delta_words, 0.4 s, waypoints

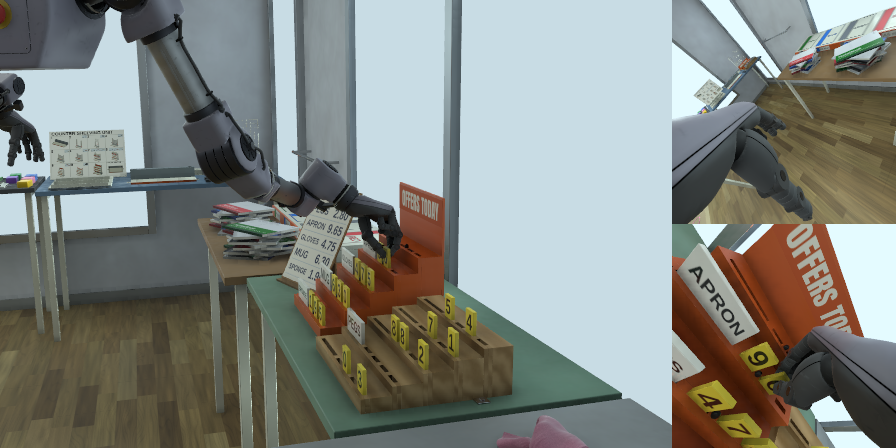R 107 385 1650, 27 91 -32, 92 -14 38, 1, tips 15 38 123, 21 54 125, 5 53 125, -12 43 56, -28 40 51. L -837 201 2017, 0 100 0, -24 0 -97, 96, tips 15 12 123, 26 -105 124, 5 -106 125, -16 -106 122, -40 -102 103. Base. Camera 547, 0 19 98, 100 2 0

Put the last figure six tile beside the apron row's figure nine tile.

R right 1 tipaway 0 open 3t500498500i500501500m500501500r500501500l500501500 L right 0 B500500500
